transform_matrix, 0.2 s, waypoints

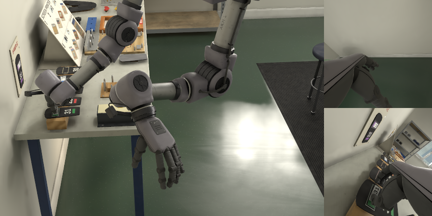R 416 -389 59, -10 -11 -99, -45 -88 14, 34, tips 15 26 122, 23 73 125, 5 79 124, -11 40 66, -27 38 59. L 463 375 257, 19 7 -98, 18 -98 -3, 96, tips 15 12 123, 26 -105 124, 5 -106 125, -16 -106 122, -40 -102 103. Base. Camera 979 1210 1040, -47 -71 -52, -83 56 -1
right matrix: 0.886 -0.454 -0.096 0.416 -0.463 -0.879 -0.112 -0.389 -0.034 0.144 -0.989 0.059; gripper: 0.034; thumb: 0.015 0.026 0.122; index: 0.023 0.073 0.125; middle: 0.005 0.079 0.124; ring: -0.011 0.040 0.066; little: -0.027 0.038 0.059
left matrix: 0.965 0.177 0.194 0.463 0.166 -0.984 0.068 0.375 0.203 -0.034 -0.979 0.257; gripper: 0.096; thumb: 0.015 0.012 0.123; index: 0.026 -0.105 0.124; middle: 0.005 -0.106 0.125; ring: -0.016 -0.106 0.122; little: -0.040 -0.102 0.103
base: 0.000 0.000 0.000

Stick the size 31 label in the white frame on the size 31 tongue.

right matrix: 0.885 -0.456 -0.097 0.413 -0.465 -0.880 -0.101 -0.385 -0.040 0.134 -0.990 0.051; thumb: 0.015 0.024 0.124; index: 0.023 0.069 0.125; middle: 0.005 0.077 0.125; ring: -0.011 0.040 0.063; little: -0.027 0.038 0.057
left matrix: 0.965 0.177 0.194 0.463 0.166 -0.984 0.071 0.378 0.203 -0.036 -0.978 0.257
base: 0.000 0.000 0.001
